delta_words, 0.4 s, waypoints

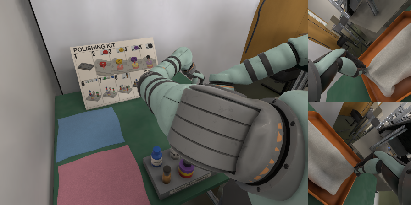R 294 454 550, 0 100 0, 89 0 45, 0, tips 13 39 105, 18 45 106, 4 33 103. L 208 453 746, 0 100 0, -91 0 -41, 0, tips 11 -31 104, 18 -40 105, 5 -41 105. Base. Camera 532, 0 58 82, 100 0 0

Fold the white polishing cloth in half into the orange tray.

R left 6 up 31 near 3 tipaway 0t502524490i498483493m501498499 L left 7 up 30 near 2 tipaway 0t503479492i497514493m499506497 B500500500
